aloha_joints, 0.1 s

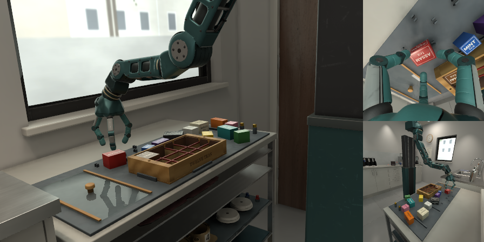R joints 0 27 59 16 -49 154, 591 25 88, 0 0 -100, -94 -33 0, 64, tips 0 -41 152, 35 20 152, -35 20 152. Torso joints 827. Base. Camera -240 656 381, 63 -75 -22, -77 -63 -6
[-0.004, 0.474, 1.022, 0.283, -0.848, 2.693, 0.44, 0.000, -0.041, 0.152, 0.035, 0.020, 0.152, -0.035, 0.020, 0.152, 0.827, 0.000, 0.000, 0.000]

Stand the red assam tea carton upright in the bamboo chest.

[-0.005, 0.474, 1.010, 0.285, -0.836, 2.689, 0.44, 0.000, -0.041, 0.152, 0.035, 0.021, 0.152, -0.035, 0.020, 0.152, 0.827, 0.000, 0.000, 0.000]
